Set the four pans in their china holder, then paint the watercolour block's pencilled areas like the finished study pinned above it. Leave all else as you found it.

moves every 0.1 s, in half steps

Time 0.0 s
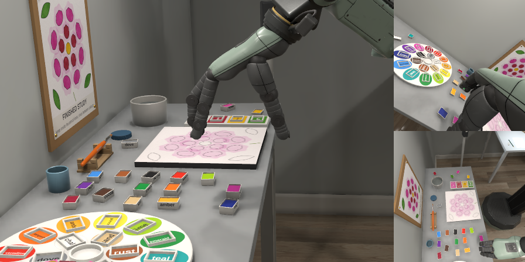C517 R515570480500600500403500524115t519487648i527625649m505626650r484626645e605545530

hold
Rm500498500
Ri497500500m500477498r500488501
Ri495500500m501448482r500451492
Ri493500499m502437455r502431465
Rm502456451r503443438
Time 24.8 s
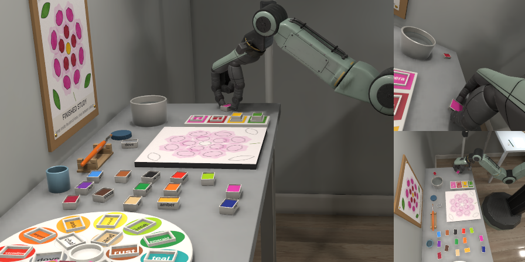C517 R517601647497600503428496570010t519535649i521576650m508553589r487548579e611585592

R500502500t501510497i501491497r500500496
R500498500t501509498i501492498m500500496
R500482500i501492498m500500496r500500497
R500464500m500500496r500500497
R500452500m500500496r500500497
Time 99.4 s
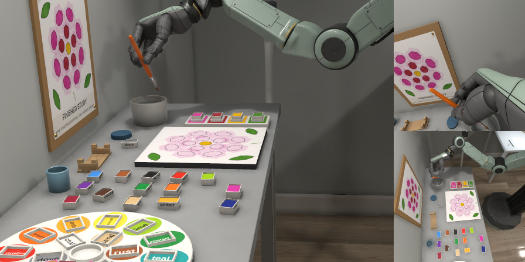C517 R467562611471567432410505543006t520542649i531566650m507568650r486552568e582560606

R582520450514494491500
R591530445517496489500
R595536445518498491500
R595536445518500493500
R593532447516502493500
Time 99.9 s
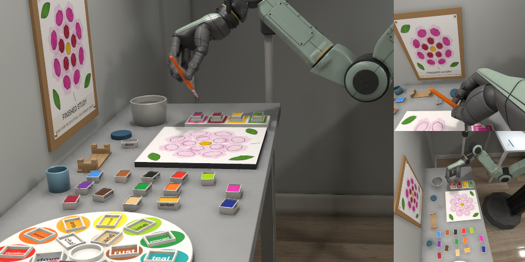C517 R492570597476579444410504544006t520542649i531566650m507568650r486552568e597577594

R570532460512502495500
R539538478
R516530491
R506514498500498498500
R502504500
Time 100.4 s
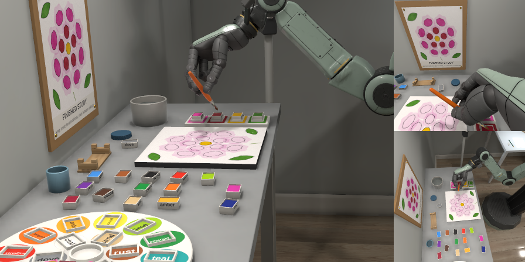C517 R500577593476582447411503545006t520542649i531566650m507568650r486552568e606584589

hold
hold
R498510498
R496524496
R498522490
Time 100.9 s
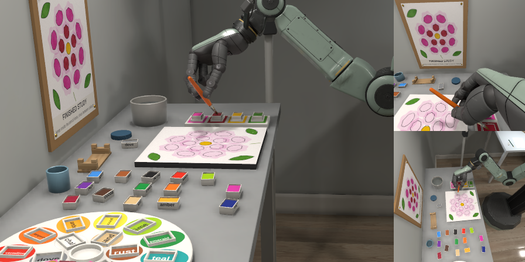C517 R500580592477582447411504545006t520542649i531566650m507568650r486552568e607584588

R497510484
R498502492
R501500510
R503500520
R505500520
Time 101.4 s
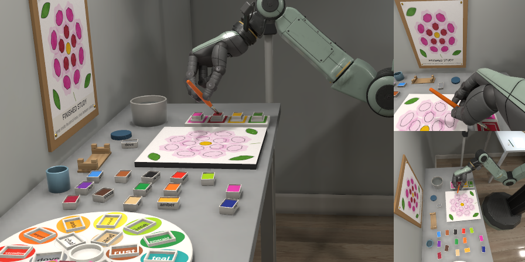C517 R500581593477582447411503545006t520542649i531566650m507568650r486552568e608585588

R502500508t503518494i498489495m500494497
R499500490
R497500480
R495500480
R498500492
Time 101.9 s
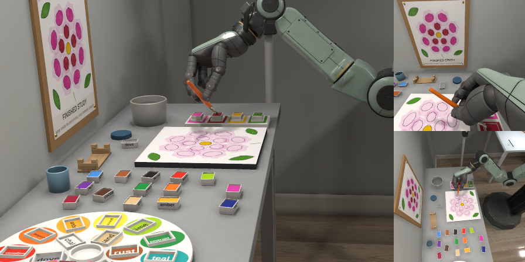C517 R499581591477582447411503545005t520543649i531566650m508568650r486552568e608585587

R502500510
R503500518
R503500516
R502494508
R502484504
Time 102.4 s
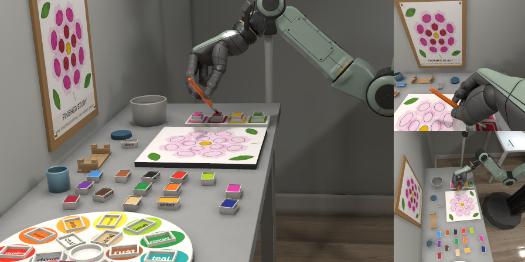C517 R500580594477582447411503545005t520543649i531566650m508568650r486552568e608585588

R500474492
R495468476
R487474449502500498500
R480486423504500496500
R475494405504498498500
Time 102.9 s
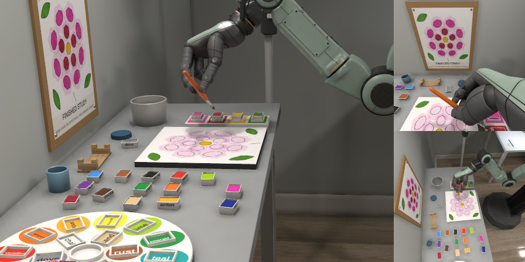C517 R497574581478583449411504545005t520543649i531566650m508568650r486552568e603583585

R473498399
R477508409498500502500
R480520423496502504500
R487530449496502502500
R493534474
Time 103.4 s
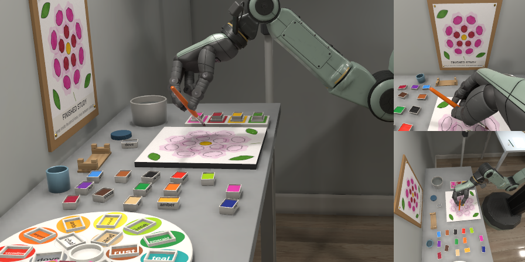C517 R492578561477582448411504545005t520543649i531566650m508568650r486552568e603584575

R498524492
R500510498
hold
hold
R496512494
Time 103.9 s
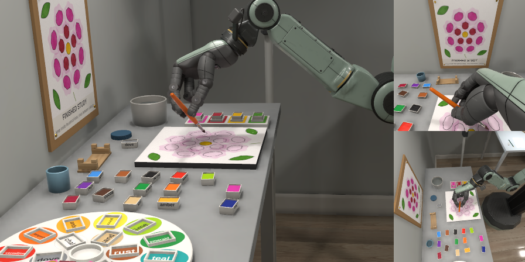C517 R491581560477582448411503545005t520543649i531566650m508568650r486552568e604584574

R495522488
R505516486
R515504485
R513500483
R503500480
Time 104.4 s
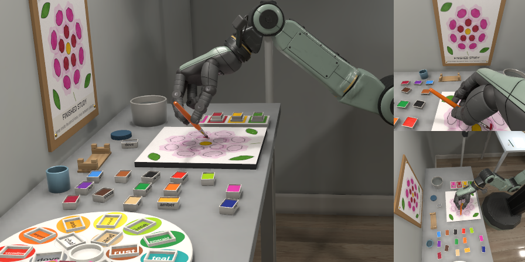C517 R493584556477582448411503545005t520543649i531566650m508568650r486552568e607586573

R491502482
R485502485
R480500491
R478498499
R480500509
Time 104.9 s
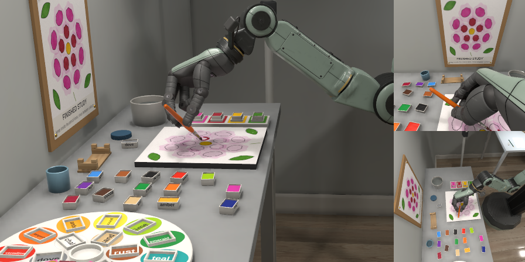C517 R488584553477582448411504545005t520543649i531566650m508568649r486552568e604584572

R487500515
R493500516
R499500516
R507500516
R517500515
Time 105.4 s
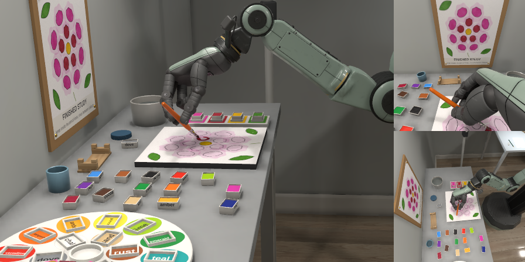C517 R488584558477582448411504545005t520543649i531566650m508568649r486552568e603584573

R523500511
R524502501
R518500491
R507500482
R497500478
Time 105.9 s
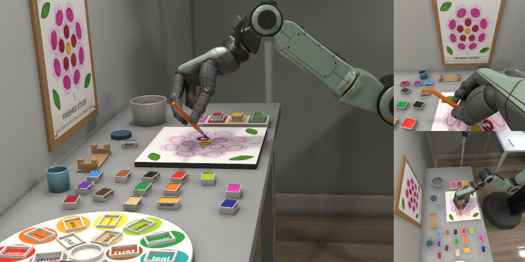C517 R492584556477582448411503545005t520543649i531566650m508568650r486552568e606586573

R491500480
R484500491
R480500499
R484500507
R491500514
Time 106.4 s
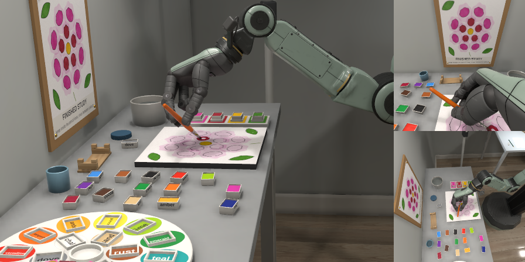C517 R488584555477582448411504545005t520543649i531566650m508568649r486552568e603584572

R503500516
R513500513
R516500505
R514500495
R505502488
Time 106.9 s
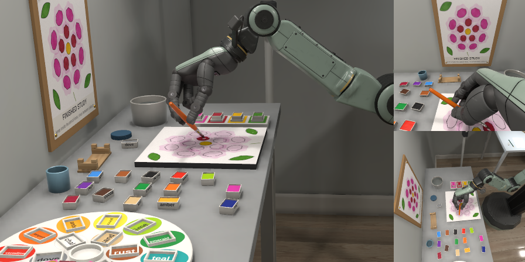C517 R491584556477582448411503545005t520543649i531566650m508568649r486552568e605585573

R497502486
R490500495
R486500503
R496500506t504518494i497488496
R506498508
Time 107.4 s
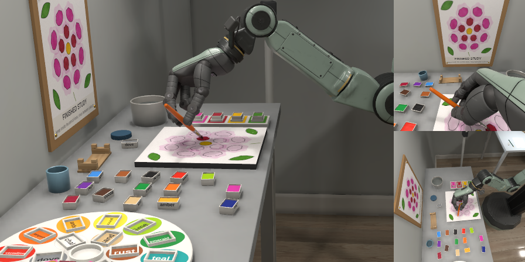C517 R490584556477582448411504545005t520543649i531566650m508568649r486552568e604585573

R508490510
R508482508
R524482491
R541486474
R550494465
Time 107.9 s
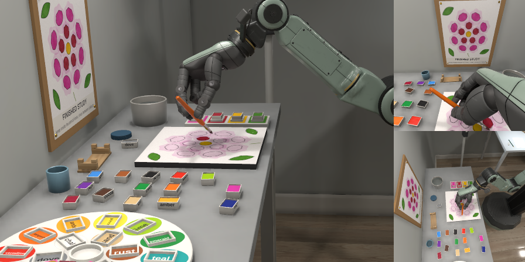C517 R497580554476582448411503545005t520543649i531566650m508568650r486552568e607586572

R546500466
R527502479
hold
R500502500
hold
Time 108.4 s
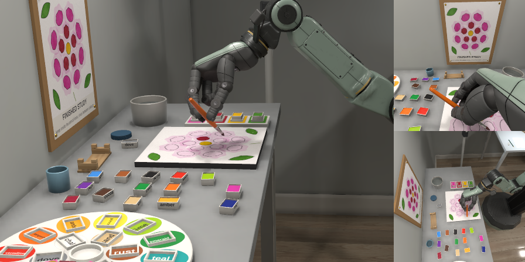C517 R502581550477582448411503545005t520543649i531566650m508568650r486552568e612588570

R500502498
R496514492
R487526487
R481520489
R480506497
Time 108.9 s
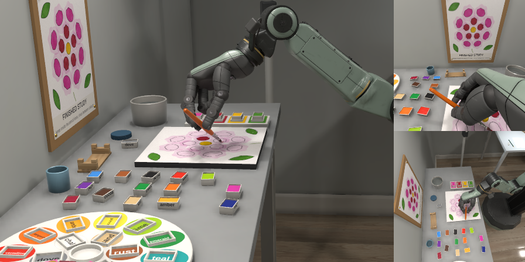C517 R499585548477582448411504545005t520543649i531566650m508568649r486552568e612588570

R480498507
R485500515
R493500518
R501500520
R509500518
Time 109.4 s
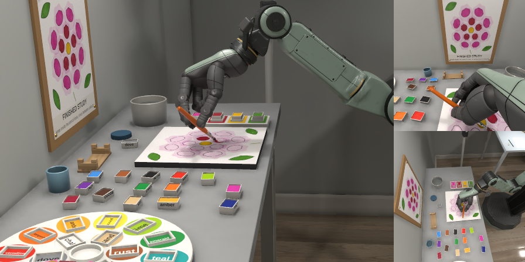C517 R496585552477582448411504545005t520543649i531566650m508568649r486552568e610587571

R515500513
R518500507t502518494i497487495m500495498
R520500501
R520500493
R515500485
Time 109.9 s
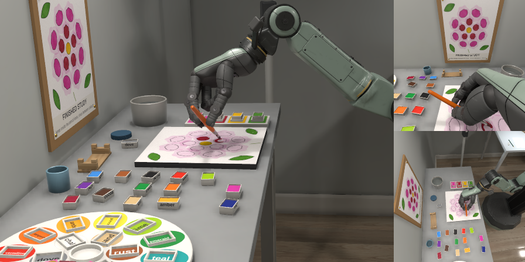C517 R501585552477582448411503545005t519543649i531566650m508569650r486552568e613589571

R507500478
R497500476
R489500483
R484500493
R480500501
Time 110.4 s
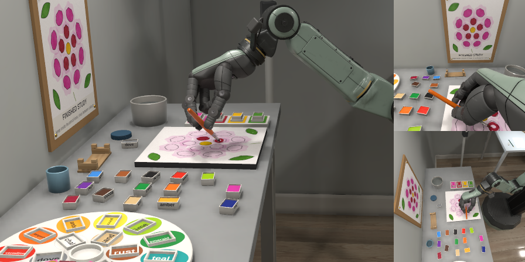C517 R499585548477582448411504545005t519543649i531566650m508569650r486552568e612588570

R480500507
R487500513
R495500518
R507500518
R515500513
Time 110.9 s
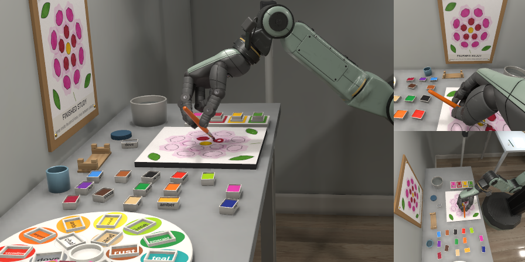C517 R498585552477582448411504545005t519543649i531566650m508569650r486552568e611588571

R518500503
R518500495t504518494
R509500486
R499500482
R489500487
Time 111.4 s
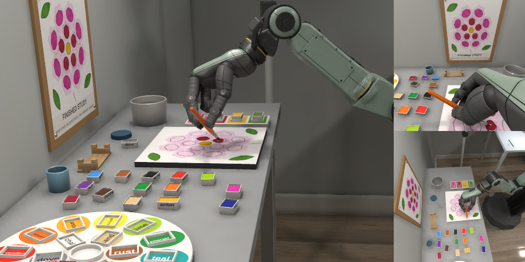C517 R500585549477582448411503545005t519543649i531566650m508569650r486552568e613589570

R484500497
R486500507
R495500512
R505500512
R512502505
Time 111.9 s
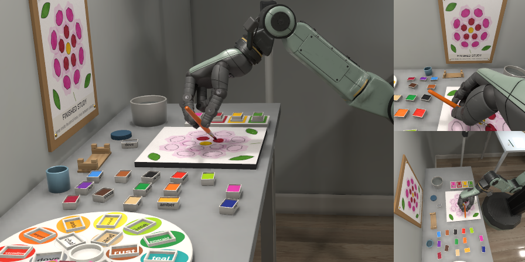C517 R499584551477582448411504545005t520542649i531566650m508569650r486552568e611588571

R510502496
R501498490
R500490498
R502484506
R502482494498500500500t505518494
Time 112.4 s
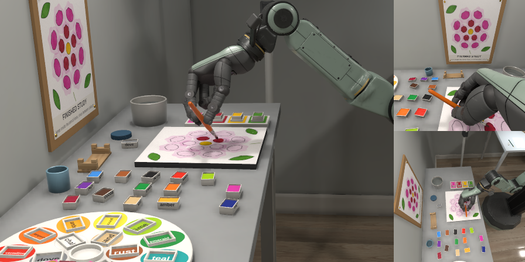C517 R500582550477582448411504545006t519543649i531566650m508569650r486552568e612588571

R503484476
R502492468498498502500
R500498470
R499500482
R500500494
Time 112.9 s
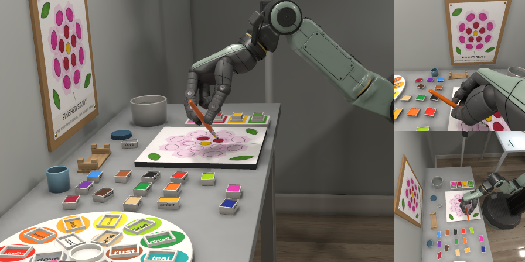C517 R500581544476581446410503544006t520543649i531566650m508569650r486552568e611588569

hold
hold
R501512490
R503522482
R507518476
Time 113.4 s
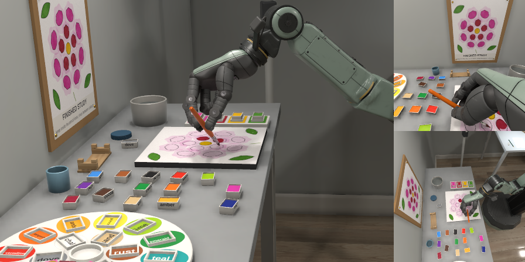C517 R501584541476581446410503544006t520543649i531566650m508569650r486552568e613588568

R509506474
R501500480
R492500490
R486500495
R484500493
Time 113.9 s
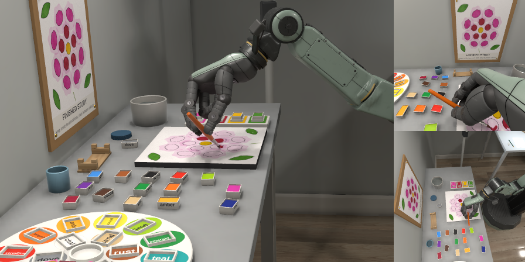C517 R499584537477581446410503544006t520542649i531566650m508569650r486552568e612588566

R480500499
R478500509
R485500519
R493500522
R505500520
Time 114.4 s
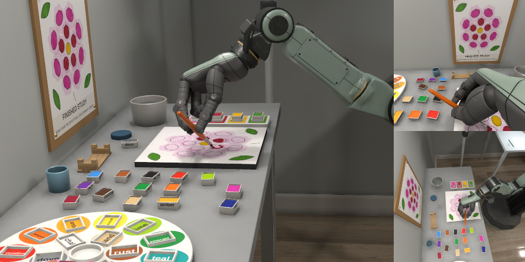C517 R496584541476581446410503544005t520542649i531566650m508568650r486552568e609587567

R515500517
R521500511
R520500503
R520502493
R517500485
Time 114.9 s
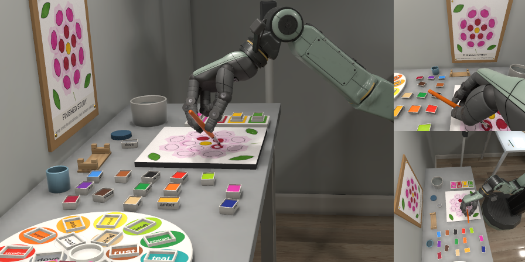C517 R501584541476581446410503544005t520542649i531566650m508569650r486552568e613589568

R505500482
R493500482
R483500485
R480500491
R480500501
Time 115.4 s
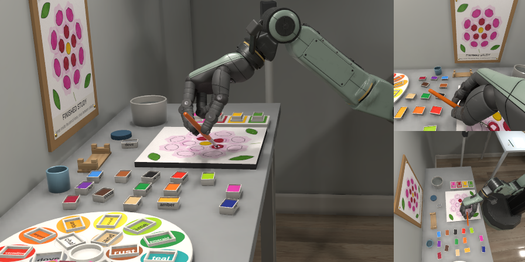C517 R498584538477581446410503544005t520542649i531566650m508568650r486552568e611588566

R484500509
R493498514
R503500516
R515500513
R520500507
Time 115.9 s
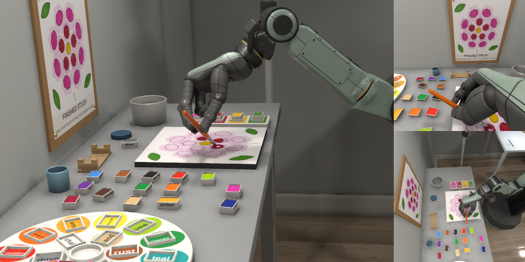C517 R498584541476581446410503544005t520542649i531566650m508569650r486552568e611588568

R514500495
R505502486
R495500486
R488500491
R486500501
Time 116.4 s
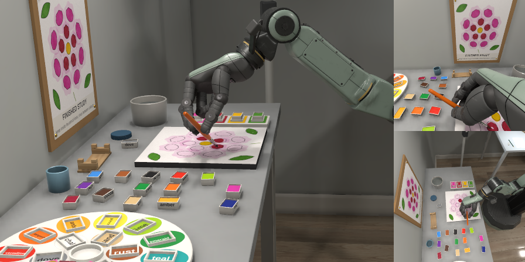C517 R498584539476581446410503544005t520542649i531566650m508568650r486552568e611588567

R492500508
R502500508
R512498503
R510490505
R502484508
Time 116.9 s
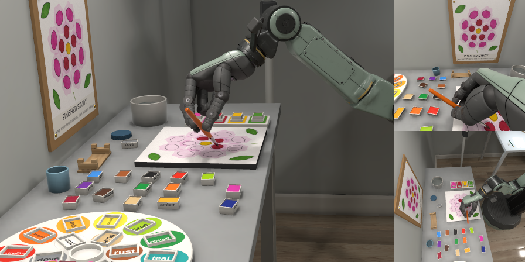C517 R499583541476581446410503544006t520542649i531566650m508569650r486552568e612588567

R482482503498502500500
R464486494
R455494488
R457500488500502498500
R476500493
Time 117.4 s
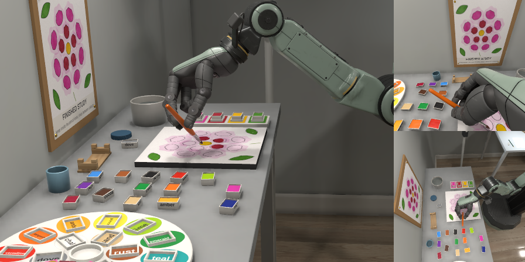C517 R489581539476581446411505546006t520542649i531566650m508569650r486552568e604584566

R492498498
hold
hold
R498514492
R493524486
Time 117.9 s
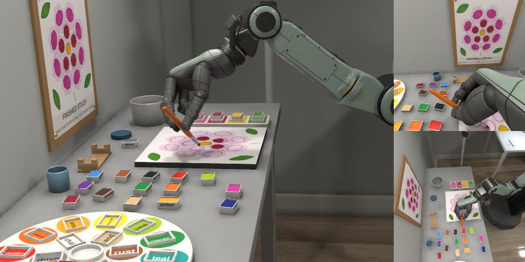C517 R489583538476581446411505546006t520542649i531566650m508569650r486552568e603584566

R483518489
R476506493
R480500501
R488500509
R495500514
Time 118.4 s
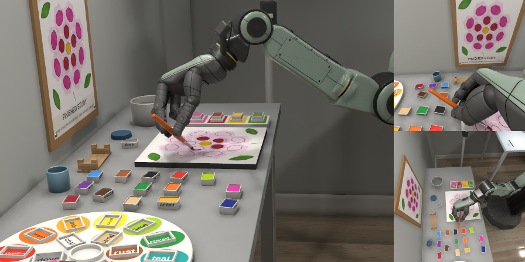C517 R484584538476581446411505546005t520542649i531566650m508568650r486552568e601582565

R497500518
R505500520
R515500519
R523500511
R524498501
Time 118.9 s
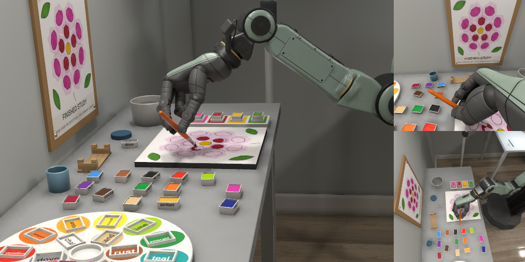C517 R487584542476581446411504546005t520542649i531566650m508569650r486552568e603584567

R520502491
R513502485
R505500482
R499500480
R489500481
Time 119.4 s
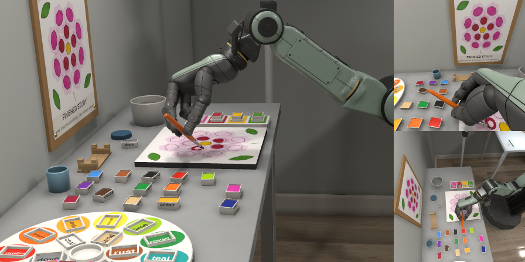C517 R489584537476581446411504546005t520542649i531566650m508568650r486552568e605585566

R479500485
R478500497
R482500509
R489500519
R495498520
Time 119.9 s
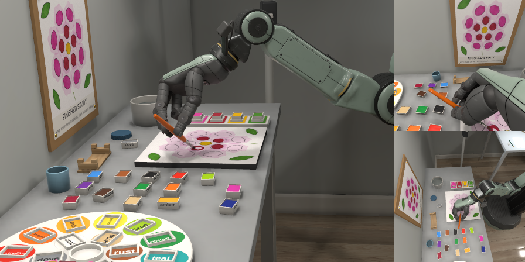C517 R485584539476581446411505546005t520542649i531566650m508568650r486552568e601583566

R505500516
R515500511
R520500505
R518500497
R509502488
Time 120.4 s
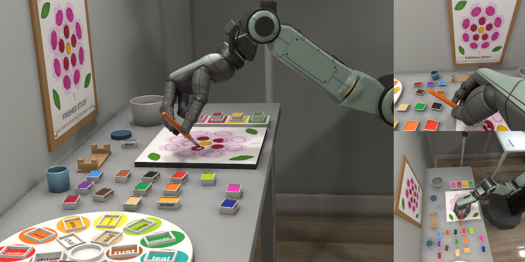C517 R489584540476581446411504546005t520542649i531566650m508569650r486552568e604584567

R499500482
R489500487
R484500495
R486500505
R495500512
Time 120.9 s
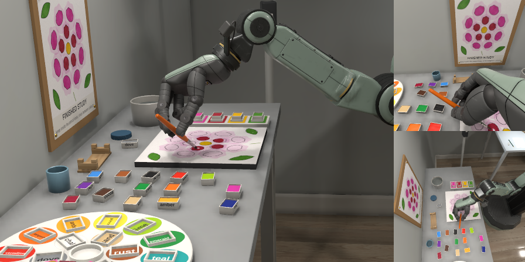C517 R486584538476581446411505546005t520542649i531566650m508568650r486552568e602583566

R507500512
R512500505
R508500496
R502500492
R500492498
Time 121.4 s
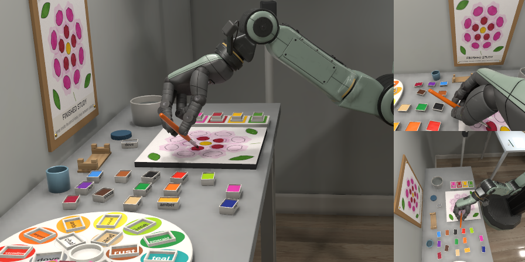C517 R487584539476581446411504546005t520542649i531566650m508568650r486552568e603584566

R501482512
R496480534
R491486555
R487494563498500500500
R485498559
